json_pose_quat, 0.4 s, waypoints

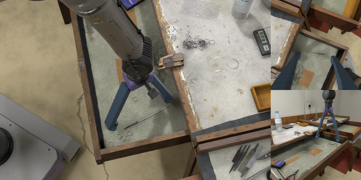R 587 346 745, -1 -1 -100, -50 -87 1, 190. Camera 910 -110 2215, -23 32 -92, 85 53 -3
{"arm": {"position": [0.587, 0.346, 0.745], "rotation": [0.005, 0.966, -0.258, -0.005], "gripper": 0.190}}

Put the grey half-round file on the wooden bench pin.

{"arm": {"position": [0.609, 0.363, 0.697], "rotation": [0.003, 0.966, -0.257, -0.003]}}
